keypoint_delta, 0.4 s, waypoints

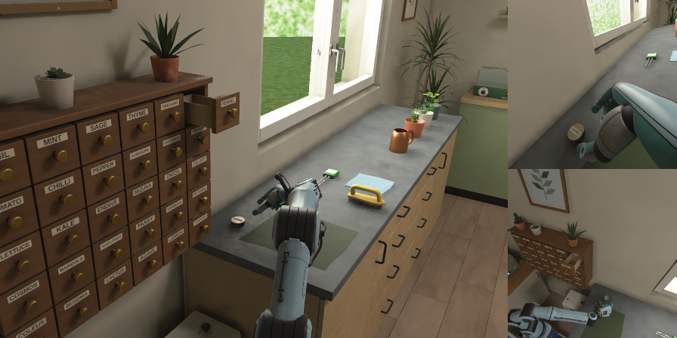R 40 786 1516, -74 65 15, 20 1 98, 46, tips 18 12 148, 18 99 149, 7 52 88, -12 48 78, -26 47 70. Camera 886, 1 39 92, 100 -3 0

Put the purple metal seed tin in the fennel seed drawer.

R481537515500500507500499498t500500500i500499500m500500500r500500499l500500500
